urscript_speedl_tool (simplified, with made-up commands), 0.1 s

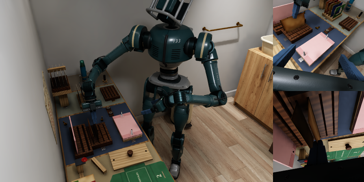R -251 853 977, 15 89 -43, 93 3 37, 0. L 63 758 986, -73 57 38, 50 6 86, 110. Base. Camera 980, 0 55 84, 100 1 0

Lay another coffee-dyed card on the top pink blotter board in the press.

right: speedl(in_tool([-0.028, 0.096, -0.071, 0.47, 0.01, -0.26]), a=5)
right: rq_move(255)
left: speedl(in_tool([0.000, 0.000, 0.000, 0.00, 0.00, 0.00]), a=5)
left: rq_move(0)
set_base([0.000, 0.000, 0.00])
